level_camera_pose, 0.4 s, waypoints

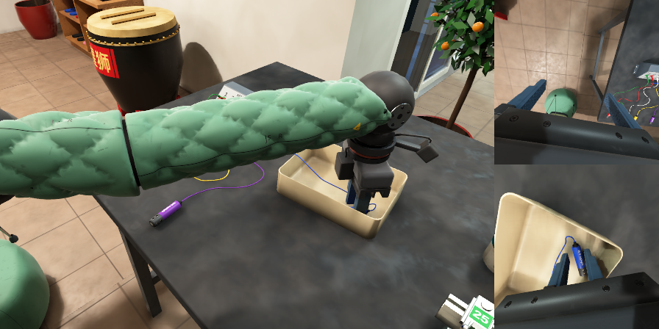R 200 432 416, 5 100 0, 3 0 -100, 28. L -288 146 1039, 0 100 0, 60 0 -80, 110. Camera 455, 1 63 78, 100 -1 0
R550608354505600500503500400028 L428537510500600500560500420110

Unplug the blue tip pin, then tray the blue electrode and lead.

R548585357502600499500499400028 L428536510500600500560500420110
